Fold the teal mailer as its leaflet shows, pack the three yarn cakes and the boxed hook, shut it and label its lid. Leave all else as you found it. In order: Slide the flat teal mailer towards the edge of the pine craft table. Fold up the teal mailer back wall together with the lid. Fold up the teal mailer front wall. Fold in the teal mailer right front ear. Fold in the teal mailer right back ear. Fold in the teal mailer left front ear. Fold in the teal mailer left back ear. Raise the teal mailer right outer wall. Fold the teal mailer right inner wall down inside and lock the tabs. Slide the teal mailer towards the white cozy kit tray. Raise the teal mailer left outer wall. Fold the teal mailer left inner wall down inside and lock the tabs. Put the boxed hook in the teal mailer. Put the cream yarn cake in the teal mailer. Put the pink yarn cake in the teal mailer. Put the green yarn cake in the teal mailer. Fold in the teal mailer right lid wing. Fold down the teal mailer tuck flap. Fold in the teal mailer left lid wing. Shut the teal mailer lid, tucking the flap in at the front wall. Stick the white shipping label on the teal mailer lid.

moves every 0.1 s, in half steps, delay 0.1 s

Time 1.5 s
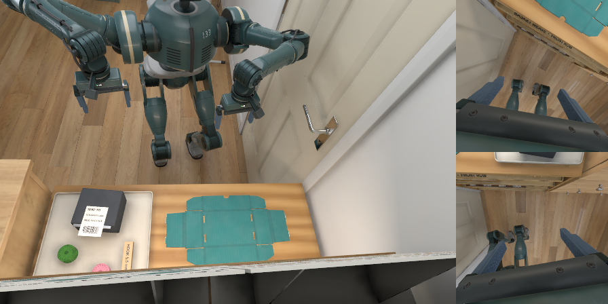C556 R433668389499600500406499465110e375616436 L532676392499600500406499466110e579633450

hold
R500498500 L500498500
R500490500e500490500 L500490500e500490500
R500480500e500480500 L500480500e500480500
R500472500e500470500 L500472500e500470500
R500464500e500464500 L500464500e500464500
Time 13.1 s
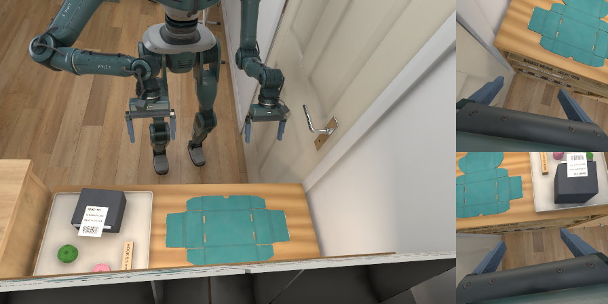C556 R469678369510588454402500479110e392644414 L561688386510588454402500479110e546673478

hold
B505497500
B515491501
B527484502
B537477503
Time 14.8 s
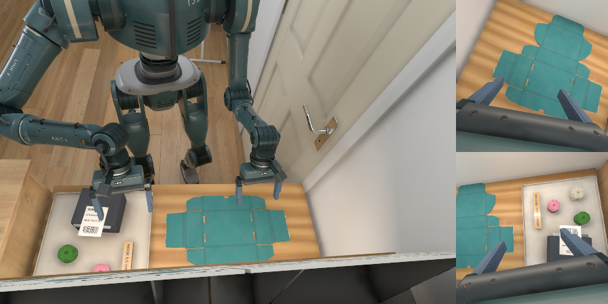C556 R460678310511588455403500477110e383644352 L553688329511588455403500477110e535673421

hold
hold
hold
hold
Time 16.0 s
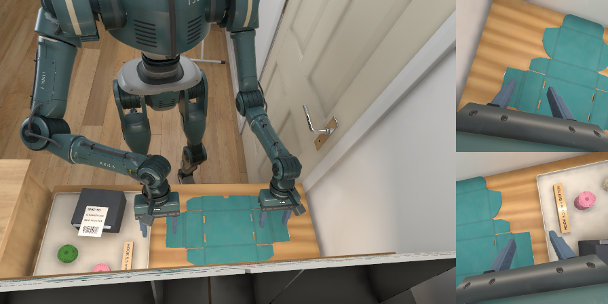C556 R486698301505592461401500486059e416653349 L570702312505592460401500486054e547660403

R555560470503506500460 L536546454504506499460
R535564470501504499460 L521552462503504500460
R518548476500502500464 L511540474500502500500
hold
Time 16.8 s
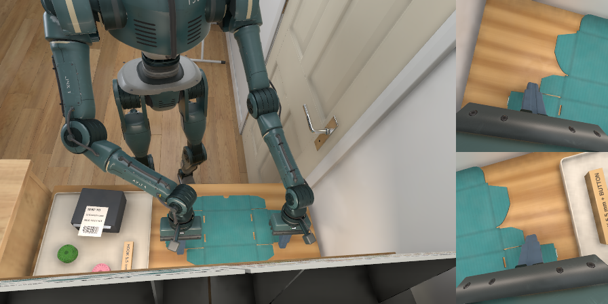C556 R497712294503593463400500491000e430653350 L577713302504593463400500490000e550647392

R500504500 L499504499
R500516500 L496514499
R500528500 L496526499500502500500
R500528500 L499526499
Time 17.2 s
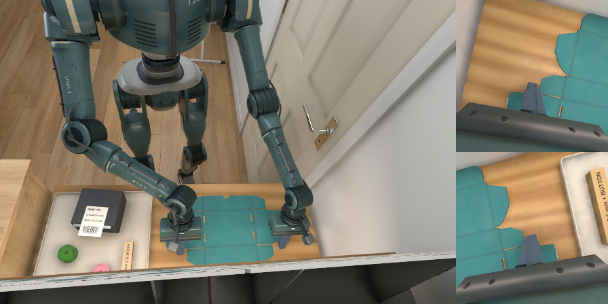C556 R497714294503593463400500491000e431653351 L577714302504593463400500490000e550646391

R501520501 L500520500
R503510506 L496510504
R503504511e496500499 L493502510
R497504528501502499500 L489502523
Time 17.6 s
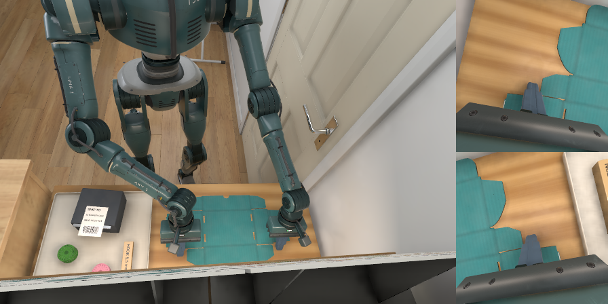C556 R497718294503592462400500491000e431654352 L576719302503593462400500491000e549647391

R493504544 L485502533500502500500
R488504550 L480502540
R486504548501502501500 L482502541501502501500
R488504547 L483502540501502501500
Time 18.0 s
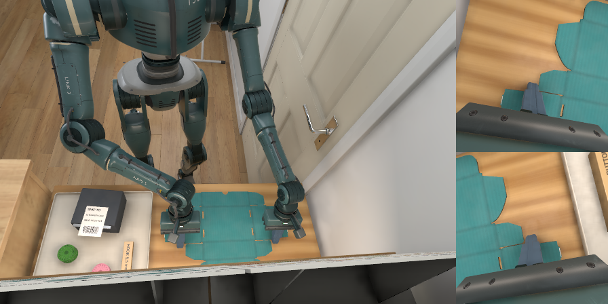C556 R496718303504592462400500492000e425658354 L573719309503593462400500492000e547659402

R489504548503502500500 L483502540
R488506550503504500500 L482502538500502500500
R488504544 L483500534
R492500528 L490496518501502501500
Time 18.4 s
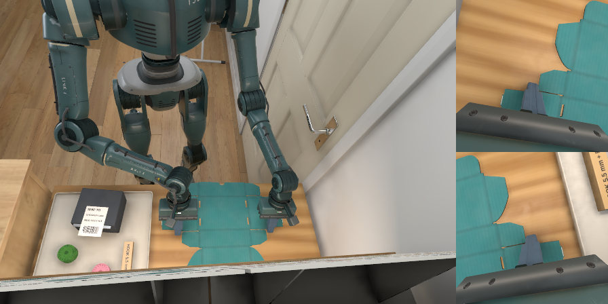C556 R493718312503592461400500494000e421661357 L569719318503592462400500493000e545666411

R496494510 L497490503
R500482494 L501480493
R501476490e500486486 L503478491
R500484494 L501486496
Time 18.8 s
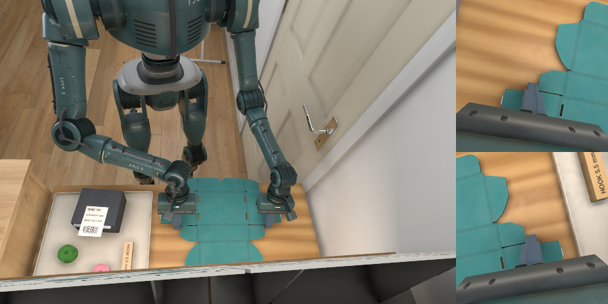C556 R492716314502592462400500494000e420661357 L569717319502593463400500494000e546666411

hold
L500500500
hold
R503498497500500500540 L494496494499500499540
R511486480499500499540 L473486473496500499540
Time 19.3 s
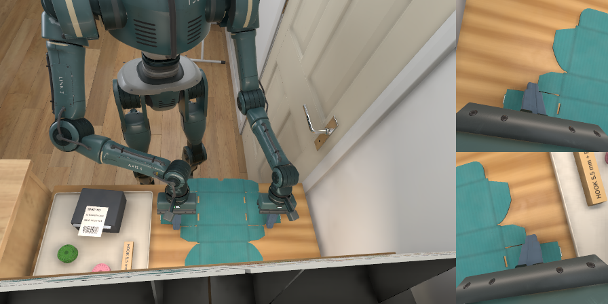C556 R492714313502593462400500494000e420659355 L569715318502593463400500494000e546666411

R521478462494500497540 L452478455492500500540
R524480453493500496540 L440484447492500500540
R524486453493500496540 L439496445492500500539
R525494452493500496532 L439506445490500499500
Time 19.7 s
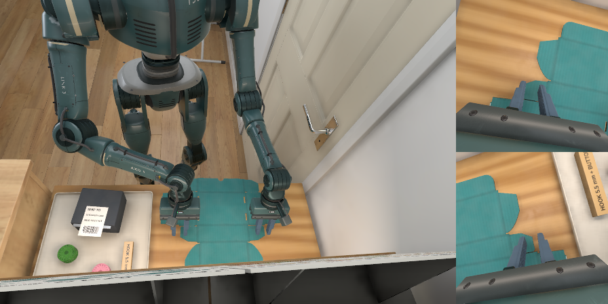C556 R497711305504591459400502494033e425656353 L558711309502591458400500494034e540663404

R525502449493500496500 L439512445490500499500
R527508450493500496500 L439516445492500500500
R527508450490500496500 L443516450492500500500
R527508450490500496500 L467520471
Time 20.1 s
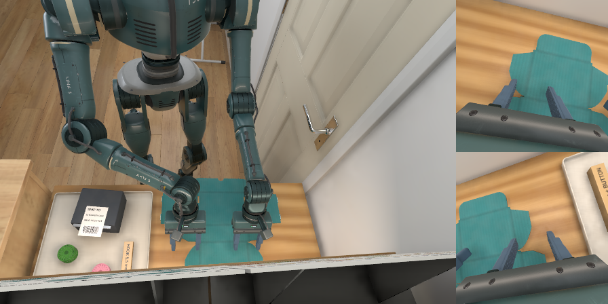C556 R503711294507589454400505494060e433654352 L545714296503588452400500494060e533658396

R524506453493500496500 L490522493497500500500
R515504473 L499522504
L496520504
L494524506
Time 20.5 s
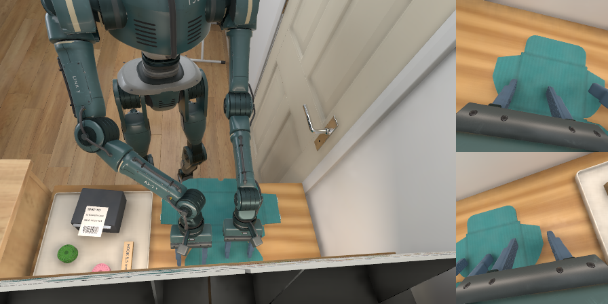C556 R507712287509586451400507494060e439651351 L542718294503586449400500494060e532657395

R499502499 L494530509
L493532510
hold
hold
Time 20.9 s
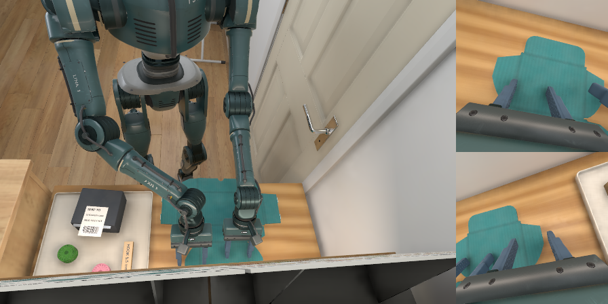C556 R507712287509586450400507494060e439651351 L542718294503585448400500494059e532657396

hold
hold
R500504497
hold
R500504497
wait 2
R503514497
R503524497
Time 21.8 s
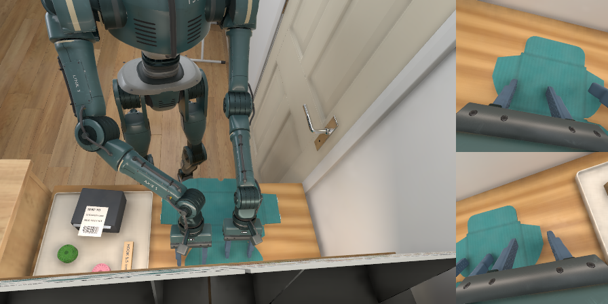C556 R506713287509586450400507494060e439651352 L542718294503585448400500494059e532657396

R501526499
R501522499
R501516499
R503510497
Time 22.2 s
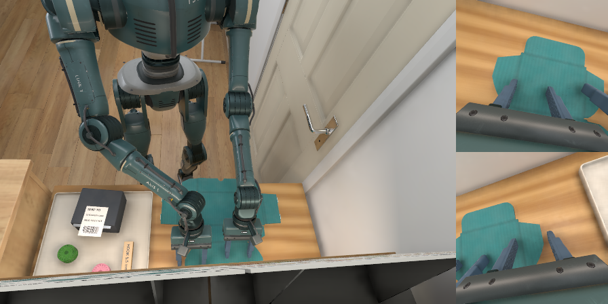C556 R507717287509586450400507494060e441652353 L542718294503585448400499494059e532657396

R508508497
R516508498
R521508498
R523508500
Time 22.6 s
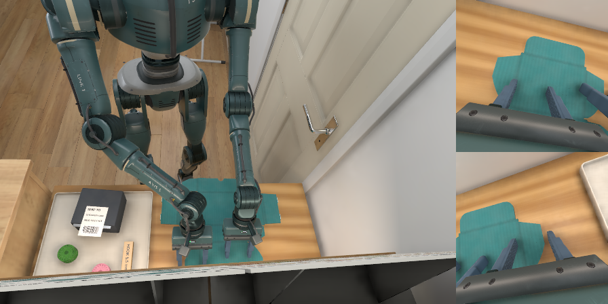C556 R508717287507586450400505494062e444651353 L542718294503585448400500494059e532657396

R520506500
R516504498
R513498498501498493500
R514488500501498490500
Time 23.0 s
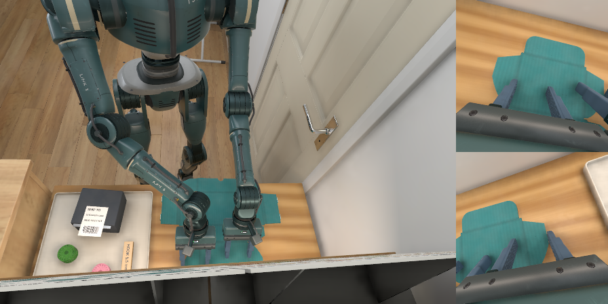C556 R509718287507587450400505495061e445650353 L542718294503585448400500494059e532658396

R516480498500498486500
R518476498500498480500e467504490
R521476498501498470500
R523476500501498465500
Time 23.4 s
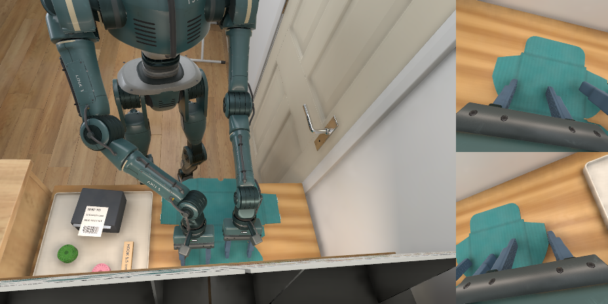C556 R509714287515586451401514495062e437652352 L542718294503585448400500493059e532658396

R524480501503498458500
R525484503502498455500
R525490503501496465500
hold
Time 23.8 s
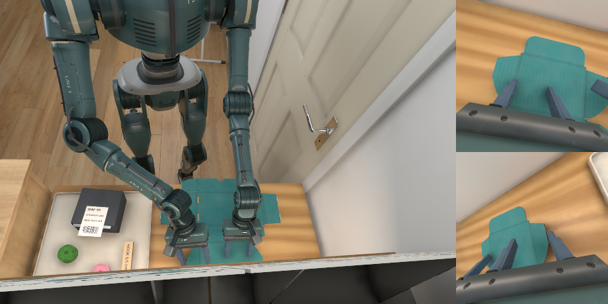C556 R509710286536580452408539496062e427656353 L542718294503585448400500493059e532657396

hold
hold
R528504500503496480500
R531504497504496467500
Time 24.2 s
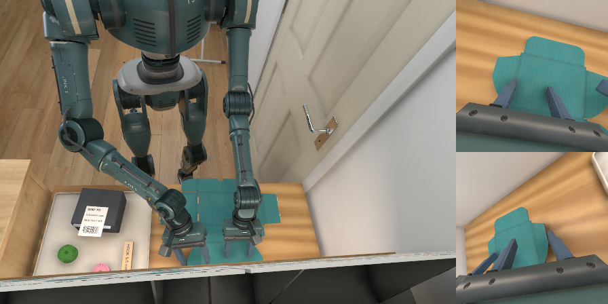C556 R510709286538579452409541495062e427656353 L542718294503585448400500493059e532657396

R531506497507494462500
R521508493507496465500
R506504489504498467500
R503502489504498470500
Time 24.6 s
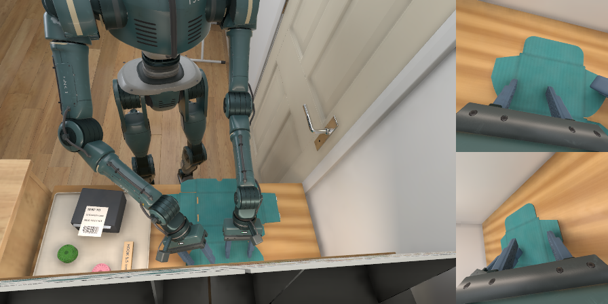C556 R515710286558569456422562495060e424658355 L542718294503585448400500493059e532658396

R503502491501498482500
hold
hold
hold
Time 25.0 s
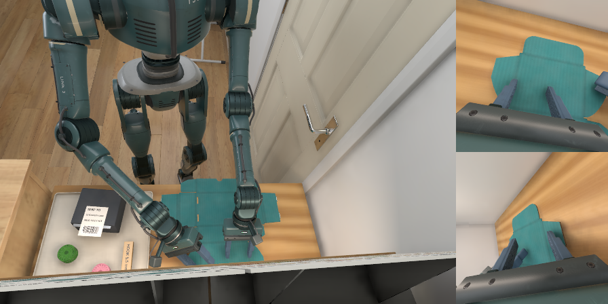C556 R515710285566562457430571495060e423658355 L542718294503585448400500493059e532658396

R493510496501500501460
R484518496501500501460
R482520496500500500460
R483520497500500500460
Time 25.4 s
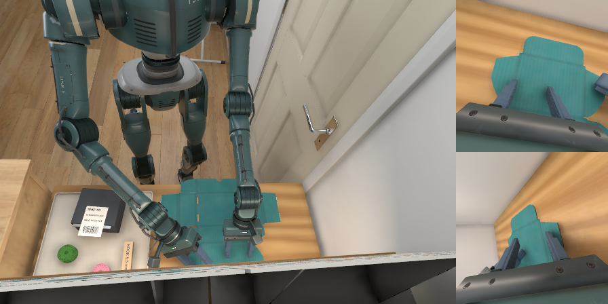C556 R513711284565562457429571495044e422659355 L542718294503585448400500493059e532658396

R484520496500500500461
R484520496
R490514496
R497508497501502501500
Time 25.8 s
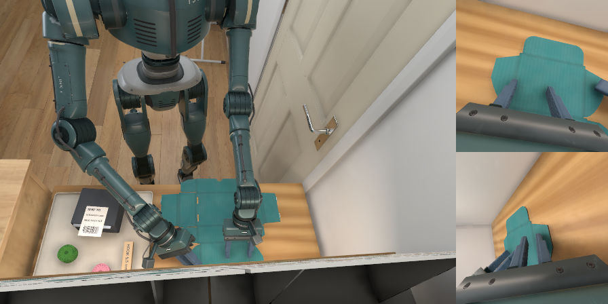C556 R510714284566562457430571494013e420659355 L542718294503585448400500493059e532658396

hold
R501502499
hold
hold
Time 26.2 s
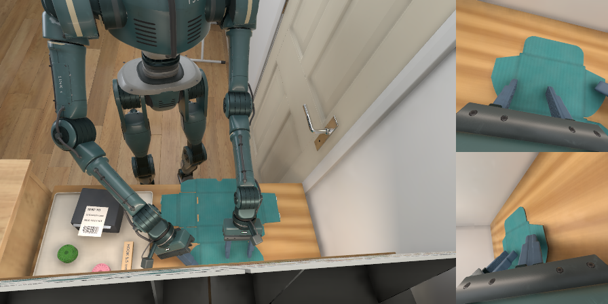C556 R510715284565562457429571495000e420659356 L542718294503585448400500493059e532658396

R493482499500498511540e487492490
R486466500500498523540e480488486
R486474500497500537540e501486484
R490498501495502548540e528484486
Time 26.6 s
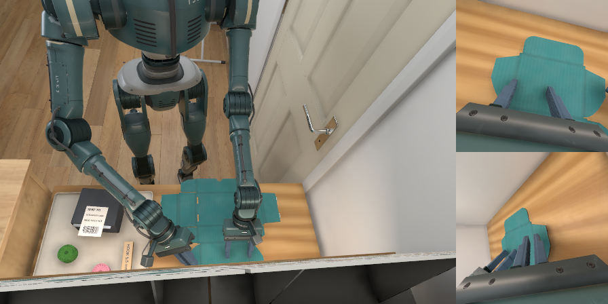C556 R507710285555572456419558494018e419657353 L542718294503585448400500493059e532658396

R497506503493502552540
R499510501493502555533
R500514503495502557500
R503514503495502551500
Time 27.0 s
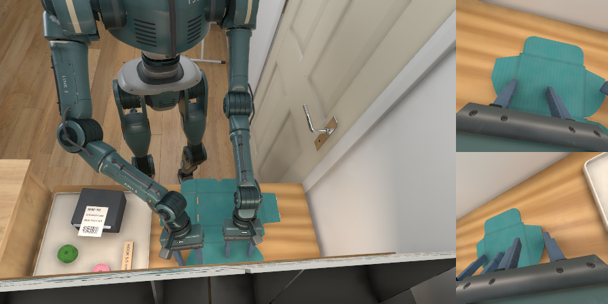C556 R506712286521585452402521493054e432653351 L542718294503585448400500493059e532658396

R503508500497500531500
R501504499500500511500
hold
hold
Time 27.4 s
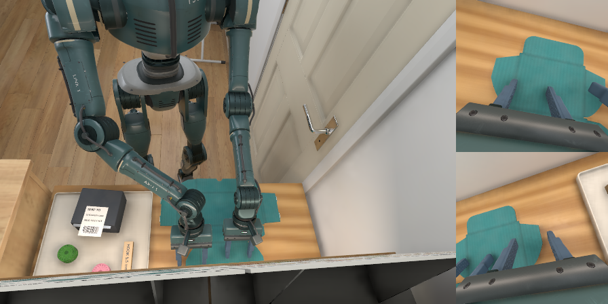C556 R507712286509586450400507493060e439650351 L542718294503585448400500493059e532658396

R503514497500498500500
R504526496500496500500
R506528497
R506522497
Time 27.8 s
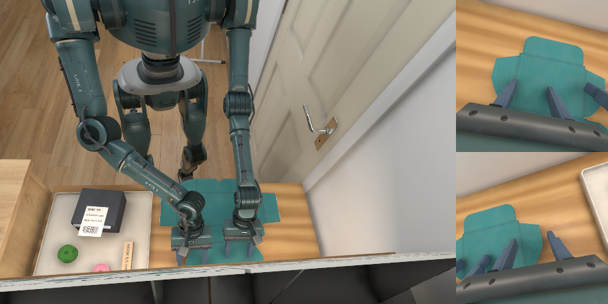C556 R507716286510586450401506491060e441651352 L542718294503585448400500493059e532658396

R507514499
R513508498
R517506500501500496500
R518504498
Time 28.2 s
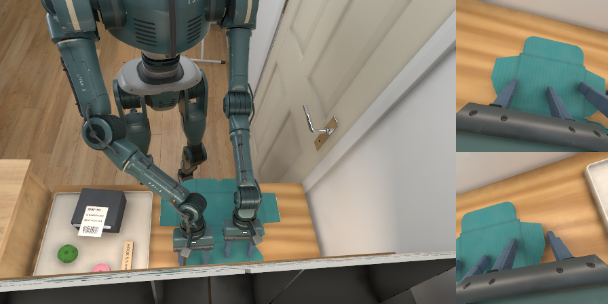C556 R509717286510586450401506492061e443650352 L542718294503585448400500493059e532657396

R516498498501500490500
R514490500501498484500
R514482500503498477500
R514478500503498472500
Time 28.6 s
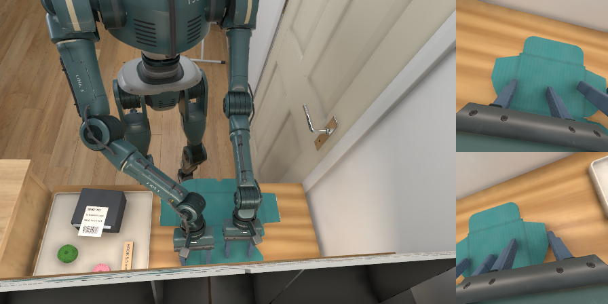C556 R510715286517586451402516492062e439652352 L542718294503585448400500493059e532658396

R517478500503498469500e455512495
R518480501503498469500
R521484501503498466500
R521488501503498466500
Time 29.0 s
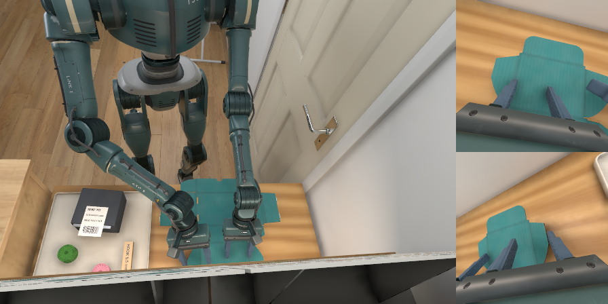C556 R511711286532582452406533493062e432653351 L542718294503585448400500493059e532658396

R518492501501498476500
hold
hold
hold
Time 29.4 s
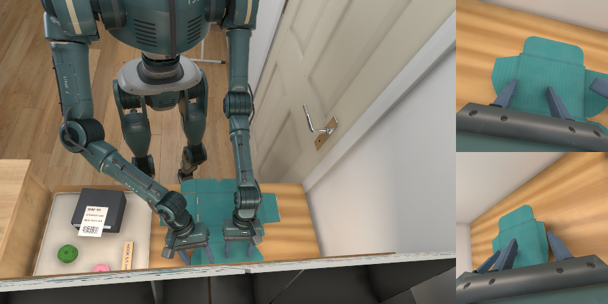C556 R513709286543577453411545492061e428656352 L542718294503585448400499493059e532658396

R507504496504498487500
R510504493505498475500
R508504491505498472500
R508504491504498473500
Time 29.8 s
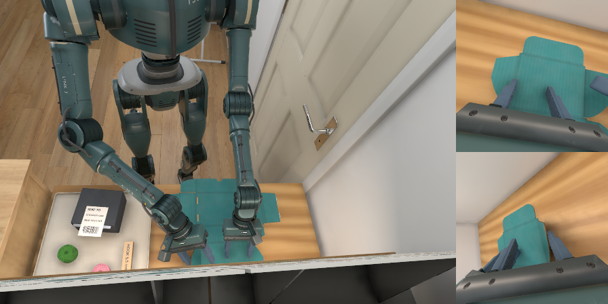C556 R514710286554572456418557493061e425657353 L542718294503585448400500493059e532658396

R507504490505498472500
R506504491504498473500
R503502491503498483500
hold
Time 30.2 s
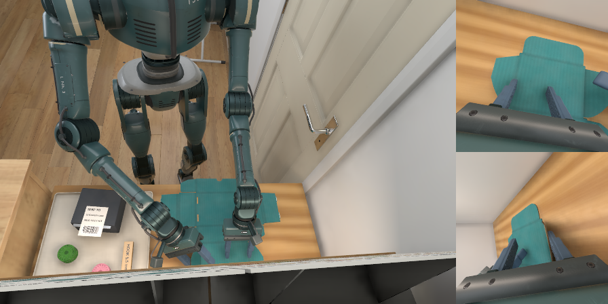C556 R515710284566562459429571494061e423658354 L542718294503585448400500493059e532658396

R501500496500500500500
R501502499
R501502499
R500504497500500500460
